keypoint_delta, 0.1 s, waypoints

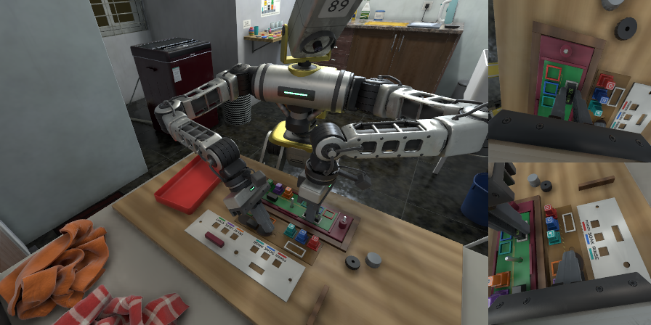R 44 473 374, 49 79 -38, -59 -2 -81, 0. L 156 461 399, 0 100 -1, -60 -1 -80, 14. Base. Camera 508, -2 60 80, 100 3 0

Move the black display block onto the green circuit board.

R501516498497506511492507504 L501506497508500513491500491 B500500500
